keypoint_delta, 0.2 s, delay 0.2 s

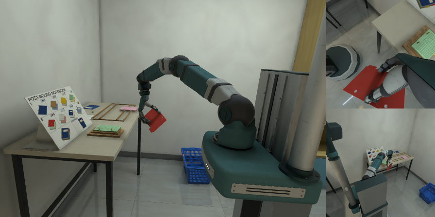R -45 336 1109, 71 70 -11, -70 68 -22, 74, tips 17 0 126, 21 81 125, 4 98 125. Base. Camera 477, 1 25 97, 100 -6 0

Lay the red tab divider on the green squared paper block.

R467488533465539448476508522t499507501i500500500m500491500 B500500500
